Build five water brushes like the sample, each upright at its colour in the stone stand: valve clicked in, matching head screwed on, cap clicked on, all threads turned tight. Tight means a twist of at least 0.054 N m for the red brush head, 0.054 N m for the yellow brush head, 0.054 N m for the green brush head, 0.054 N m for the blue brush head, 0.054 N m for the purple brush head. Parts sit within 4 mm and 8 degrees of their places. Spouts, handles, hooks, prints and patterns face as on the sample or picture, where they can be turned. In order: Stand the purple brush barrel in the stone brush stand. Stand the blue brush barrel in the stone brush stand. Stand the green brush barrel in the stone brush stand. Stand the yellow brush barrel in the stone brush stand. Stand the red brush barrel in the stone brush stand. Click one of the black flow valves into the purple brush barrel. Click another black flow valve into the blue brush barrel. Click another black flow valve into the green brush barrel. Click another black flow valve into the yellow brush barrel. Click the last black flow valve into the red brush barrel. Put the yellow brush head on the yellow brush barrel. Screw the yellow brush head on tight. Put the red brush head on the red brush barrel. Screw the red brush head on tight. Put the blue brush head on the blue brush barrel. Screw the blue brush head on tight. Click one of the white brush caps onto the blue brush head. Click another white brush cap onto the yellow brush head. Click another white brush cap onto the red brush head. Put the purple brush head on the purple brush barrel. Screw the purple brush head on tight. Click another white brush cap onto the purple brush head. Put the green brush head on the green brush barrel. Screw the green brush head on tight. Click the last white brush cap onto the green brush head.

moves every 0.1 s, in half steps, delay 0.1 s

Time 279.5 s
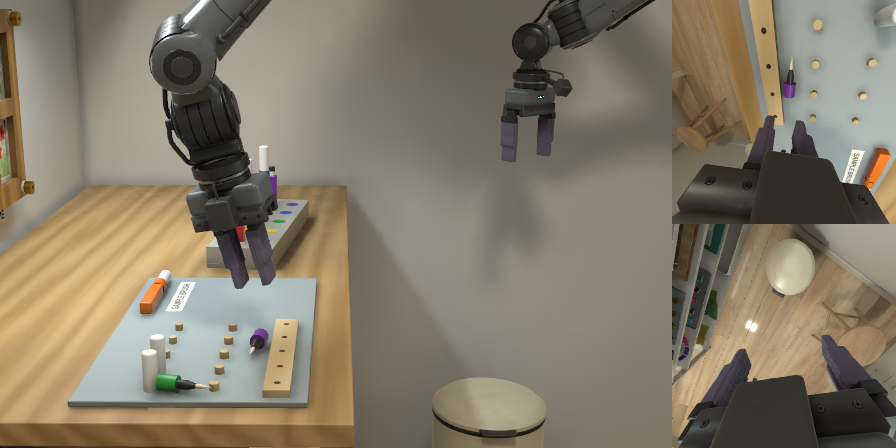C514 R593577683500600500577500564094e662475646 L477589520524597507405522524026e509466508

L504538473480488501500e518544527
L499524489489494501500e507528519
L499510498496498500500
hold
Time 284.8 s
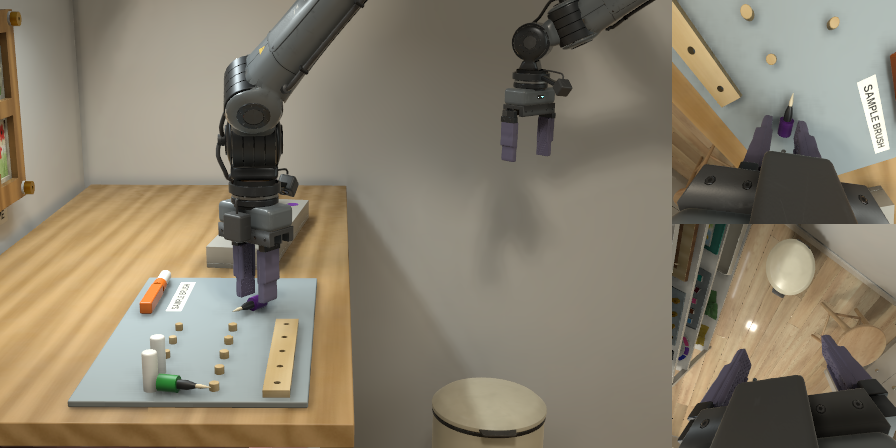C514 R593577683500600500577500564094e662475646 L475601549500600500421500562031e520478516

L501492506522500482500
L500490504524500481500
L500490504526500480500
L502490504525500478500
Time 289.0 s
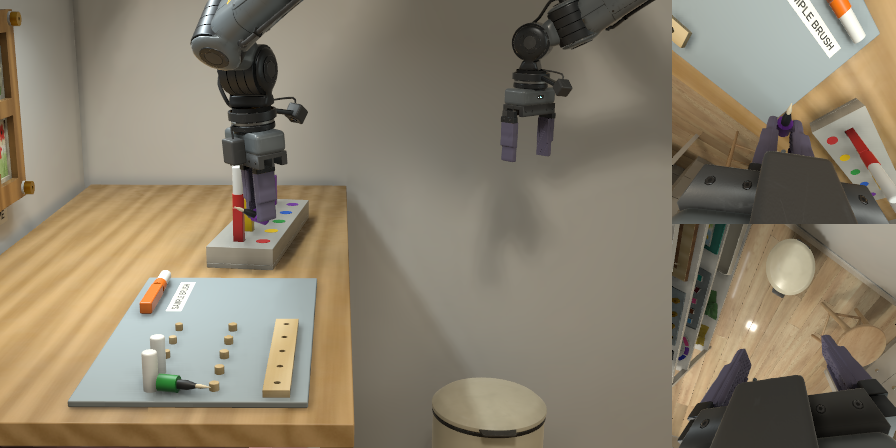C514 R593577683500600500577500564094e662475646 L474580582505600503444500583019e508480519

L497460598485518523500e502562564
L495462599486518525500e530574581
L497464600487520527500e537564580
L497466600487520527500e502542569
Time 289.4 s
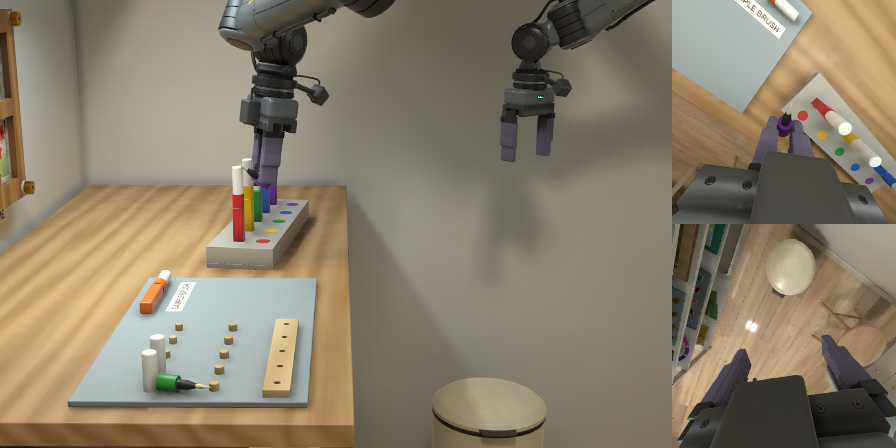C514 R593577683500600500577500564094e662475646 L474571604485599494456499590019e509493532

L496466601489518526500e451526563
L492468603491518527500
L492472603491518527500
L497476605491520527500
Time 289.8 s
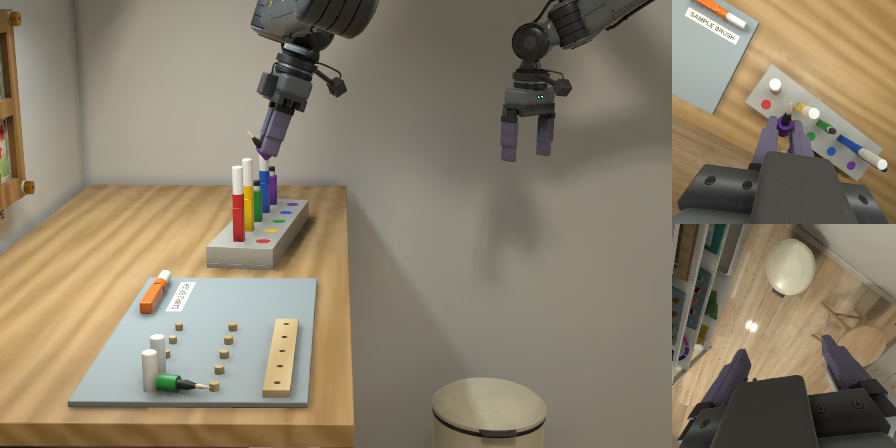C514 R593577683500600500577500564094e662475646 L473565624467594489468499595019e502500548

L500480610492520529500e427504603
L497482609495520530500e422492607
L497488607497520529500e424480611
L499496604497522529500e431470616
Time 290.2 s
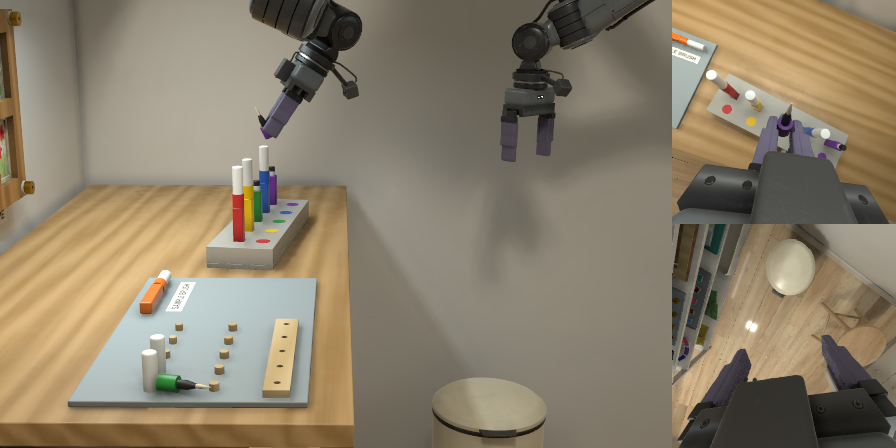C514 R593577683500600500577500564094e662475646 L472559651443582491484500599019e486501570

L500504601498522530500e446464622
L500514597498522530500e463460625
L499530586499522530500e482458622
L499544572501520529500e505464614
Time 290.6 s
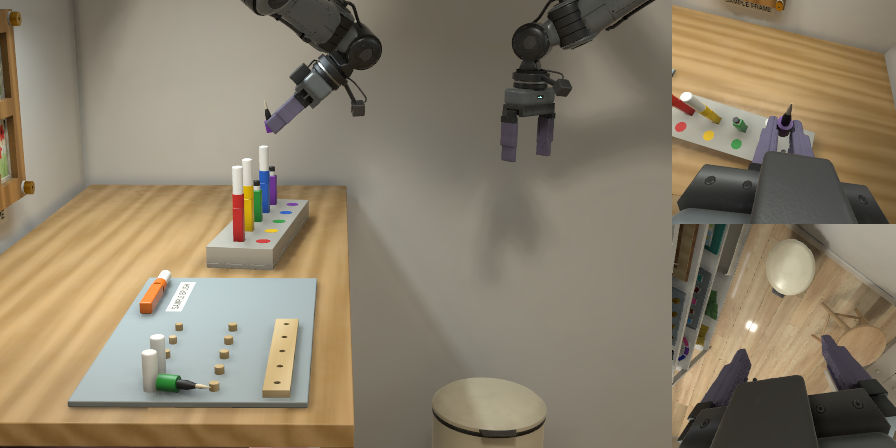C514 R593577683500600500577500564094e662475646 L471561673424565500500500600019e474493598

L499560550502518526500e526476595
L500568531502516521500e538492570
L500554513501510511500
L501534502499504503500
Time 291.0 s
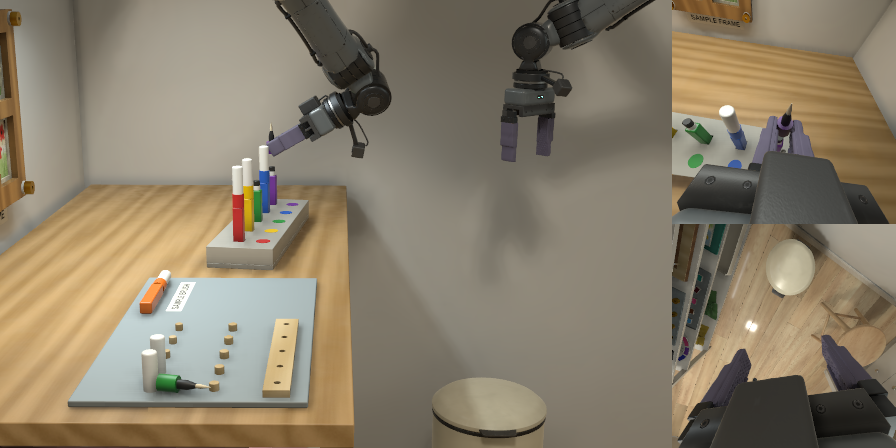C514 R593577683500600500577500564094e662475646 L471573683414551510512500599019e479488619

L499516498
hold
hold
hold
L501504497
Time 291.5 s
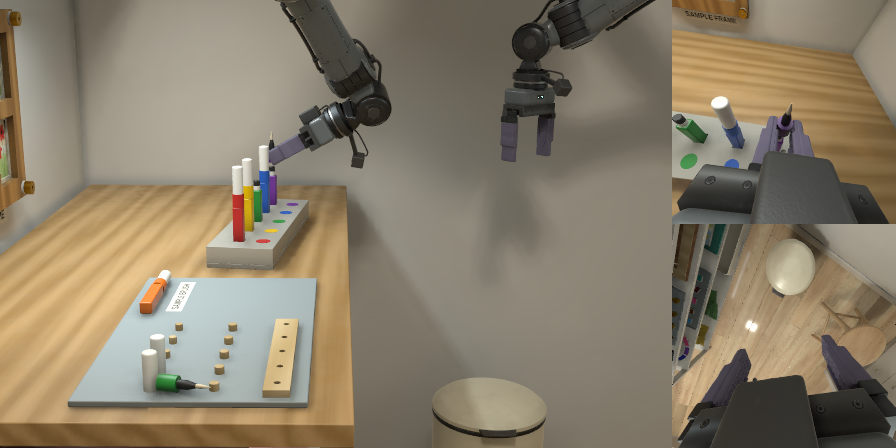C514 R593577683500600500577500564094e662475646 L471577683414550511513500599019e482489621

L502508495
L502510495
L500510496
L499510498502500499500
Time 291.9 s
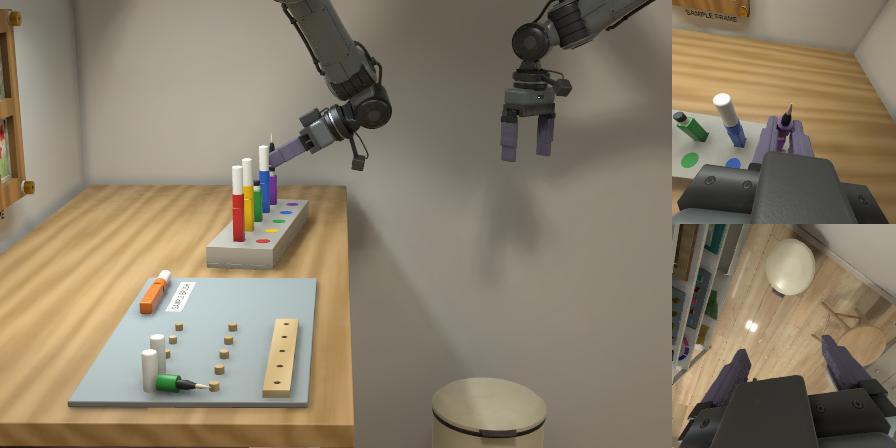C514 R593577683500600500577500564094e662475646 L471578682414550511513500599019e483489621

L500512500
L500512500
L503510501
L502510499
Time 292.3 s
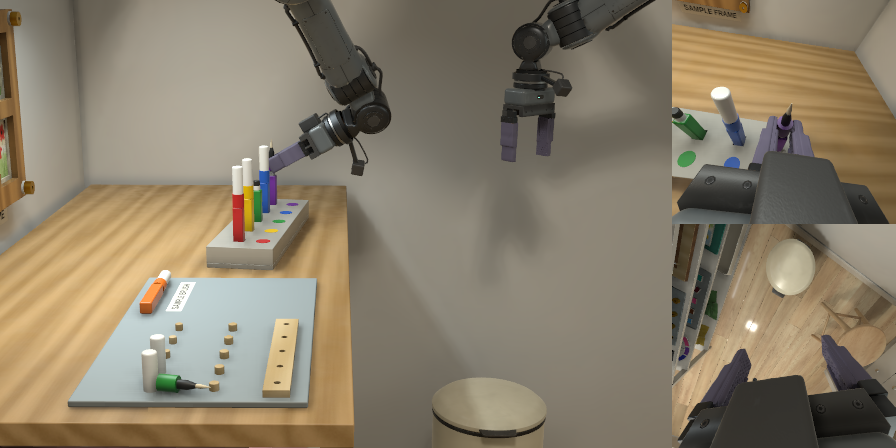C514 R593577683500600500577500564094e662475646 L471581682414550512513499599019e484490621

L500512500
L500512500
L502500499
hold
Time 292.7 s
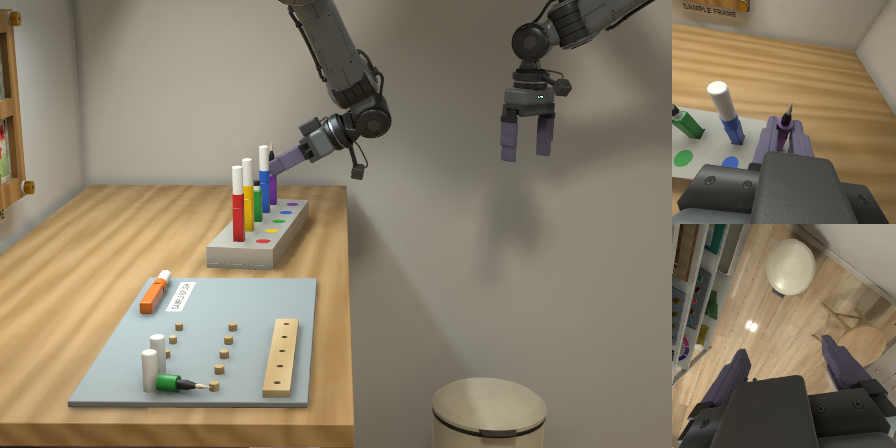C514 R593577683500600500577500564094e662475646 L471582682414549512513499599019e486490622

hold
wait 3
L499500498500500500511
hold
hold
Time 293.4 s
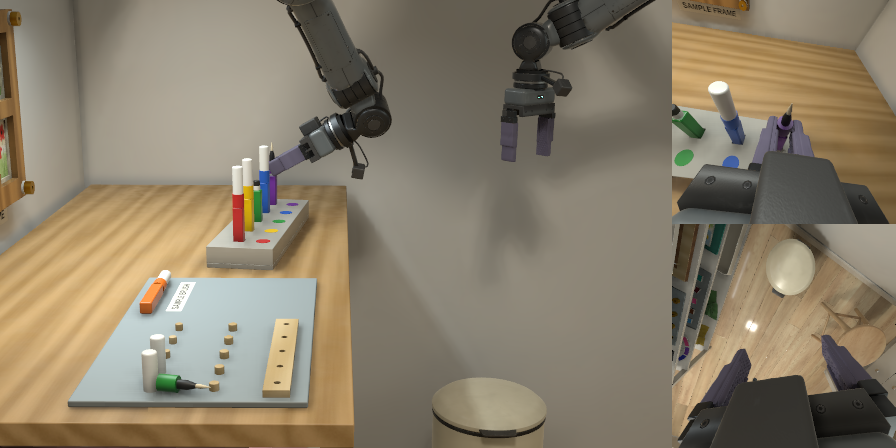C514 R593577683500600500577500564094e662475646 L471582682414550512514499599019e485490622

hold
hold
hold
L501500502498498496500
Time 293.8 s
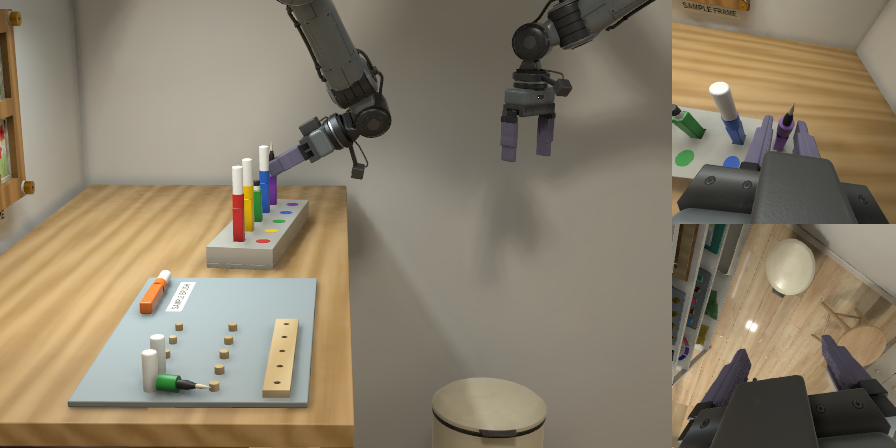C514 R593577683500600500577500564094e662475646 L471582682414550512513499599030e485490622

L500502500497494486500
L500502500498490474500
L500500500497486468500
L500500500498486465500
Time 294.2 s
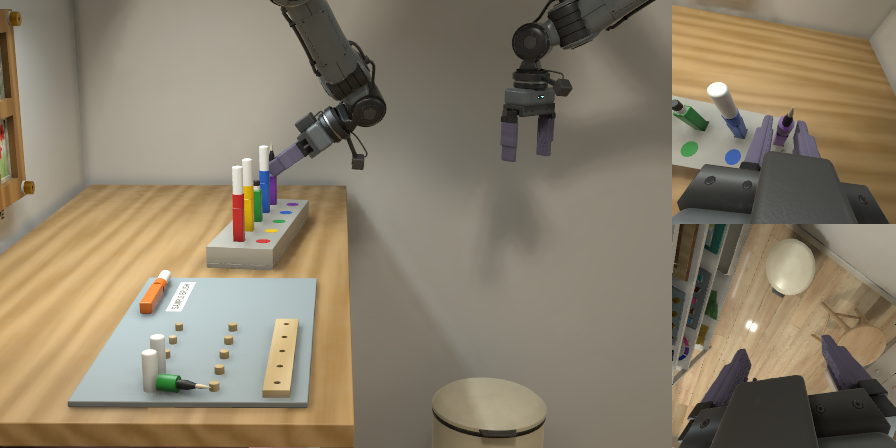C514 R593577683500600500577500564094e662475646 L471582682421561506508500600030e483491619

L500502500500486464500
L497502499500486464500
L500502500501486466500
L500502500502484465500
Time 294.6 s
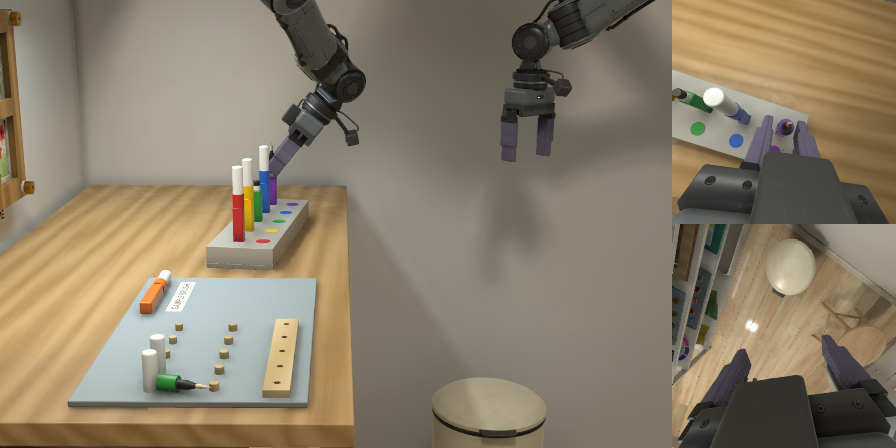C514 R593577683500600500577500564094e662475646 L471583682441580498497500600030e481494610

L500502500502484465500
L500500500503486467500
L501500502505486466500e520514487
L500502500507484465500
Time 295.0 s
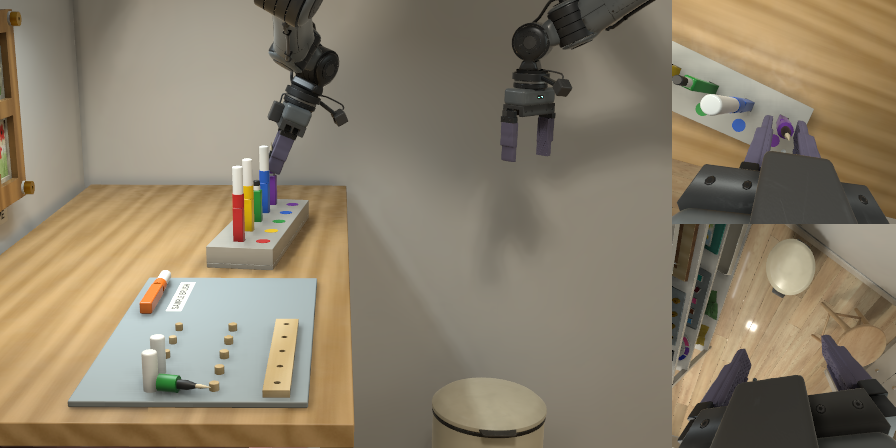C514 R593577683500600500577500564094e662475646 L471583682464593495485500599030e485498604

L500502500507484465500
L502504499507486465500
L501502502509486469500
L500500500509480473500
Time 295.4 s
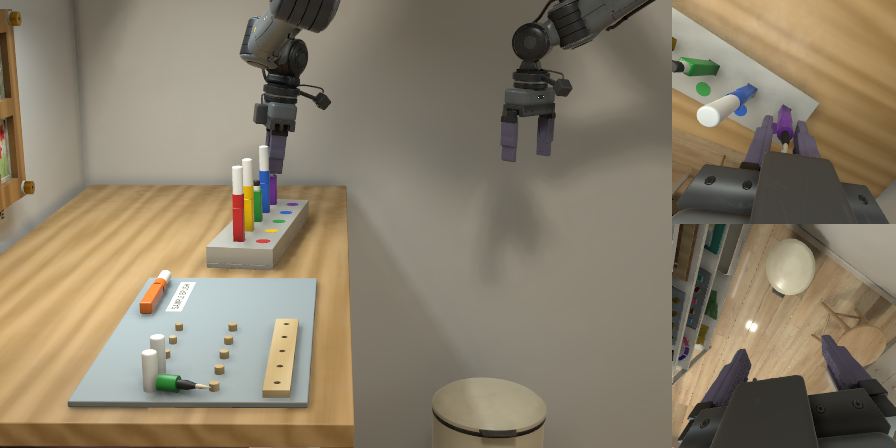C514 R593577683500600500577500564094e662475646 L471583682491600497474500597030e490501603

L500500500506452486500
L500502500503424496500
L503502501500412500500
L501500502498410501500e546514494
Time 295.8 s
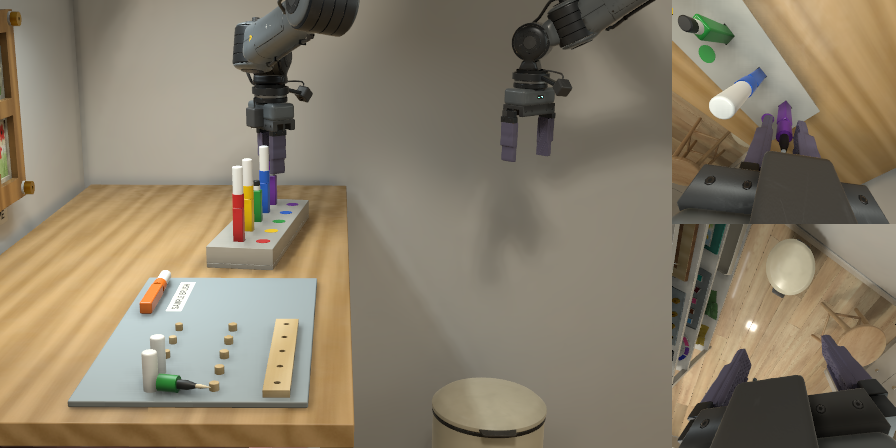C514 R593577683500600500577500564094e662475646 L471584682501600500436500577030e497503603

L498498501498410501500e552514496
L500498500501412502500e551510499
L500500500501412502500
L500500500499420503500e533502512
